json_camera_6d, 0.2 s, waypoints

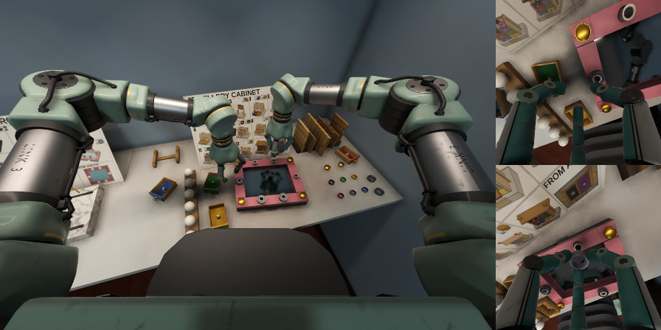R 110 -58 659, 0 64 77, 64 59 -49, 26, tips 0 -20 147, 19 11 145, -18 11 146. L -72 26 597, 1 64 77, 97 -20 16, 44, tips 0 30 146, 26 -15 147, -26 -15 147. Base. Head 0 50. Camera 1379, 0 -64 -77
{"right": {"position": [0.110, -0.058, 0.659], "rotation": [0.765, -0.494, 0.413, 0.644, 0.590, -0.488], "gripper": 0.026, "thumb": [0.000, -0.020, 0.147], "index": [0.019, 0.011, 0.145], "middle": [-0.018, 0.011, 0.146]}, "left": {"position": [-0.072, 0.026, 0.597], "rotation": [-0.259, -0.741, 0.619, 0.966, -0.203, 0.161], "gripper": 0.044, "thumb": [0.000, 0.030, 0.146], "index": [0.026, -0.015, 0.147], "middle": [-0.026, -0.015, 0.147]}, "base": [0.000, 0.000, 0.000], "head": [-0.001, 0.873]}

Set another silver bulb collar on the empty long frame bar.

{"right": {"position": [0.109, -0.048, 0.669], "rotation": [0.760, -0.499, 0.416, 0.649, 0.586, -0.485], "gripper": 0.012, "thumb": [0.000, -0.014, 0.144], "index": [0.012, 0.007, 0.143], "middle": [-0.012, 0.007, 0.143]}, "left": {"position": [-0.072, 0.026, 0.598], "rotation": [-0.269, -0.741, 0.616, 0.963, -0.210, 0.168], "gripper": 0.044, "thumb": [0.000, 0.030, 0.146], "index": [0.027, -0.016, 0.147], "middle": [-0.026, -0.015, 0.147]}, "base": [0.000, 0.000, 0.000], "head": [-0.004, 0.872]}
